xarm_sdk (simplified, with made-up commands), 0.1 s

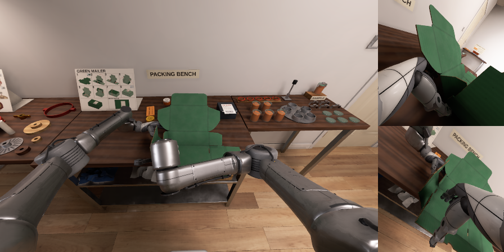R 481 77 868, -2 0 -100, 100 2 -2, 104, tips 9 -10 133, 25 112 135, 6 113 136, -12 114 131. L 695 122 821, -55 -72 -44, -80 61 0, 91, tips 10 3 134, 25 -105 135, 6 -104 136, -11 -105 131. Base. Camera 141 -1 1385, 75 -2 -66, -3 -100 0
right.set_servo_cartesian([480.8, 77.3, 868.2, -178.7, 0.0, 91.0])
right.set_gripper_position(850)
right.move_thumb(8.7, -10.1, 133.0)
right.move_index(24.8, 112.4, 134.7)
right.move_middle(6.2, 113.1, 135.6)
right.move_ring(-11.7, 113.6, 131.3)
left.set_servo_cartesian([694.9, 122.2, 820.9, 180.0, -64.2, -127.2])
left.set_gripper_position(747)
left.move_thumb(9.9, 2.8, 133.8)
left.move_index(24.6, -104.9, 135.4)
left.move_middle(6.3, -104.3, 135.6)
left.move_ring(-11.1, -105.4, 131.4)
base.move(0.0, 0.0, 0.0)

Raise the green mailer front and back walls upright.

right.set_servo_cartesian([476.0, 87.7, 851.3, -178.7, 0.1, 86.5])
right.set_gripper_position(846)
right.move_thumb(8.4, -10.0, 133.1)
right.move_index(24.7, 111.9, 134.7)
right.move_ring(-11.3, 113.3, 131.4)
left.set_servo_cartesian([695.0, 122.3, 820.6, 179.9, -64.1, -127.2])
left.set_gripper_position(746)
left.move_thumb(10.3, 2.5, 134.4)
left.move_index(24.6, -104.8, 135.4)
left.move_middle(6.3, -104.5, 135.6)
left.move_ring(-11.2, -105.6, 131.4)
